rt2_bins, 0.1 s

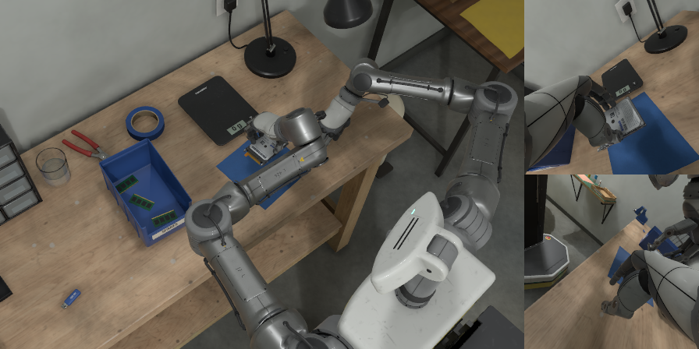R 538 -367 54, 0 4 -100, -5 100 4, 22, tips 14 24 134, 16 78 135, 7 47 80, -11 44 72. L 628 -195 128, 1 1 -100, -100 -5 -1, 51, tips 13 -17 134, 25 -82 136, 6 -85 135, -11 -78 132. Base. Camera -20 543 1586, 34 -38 -86, -68 -73 5

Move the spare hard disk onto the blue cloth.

0 128 128 128 128 128 128 201 128 128 128 128 128 128 128 128 128 128 128 128 128 128 114 128 128 128 166 128 128 128 128 128 128 128 128 128 128 128 128 128 128 128
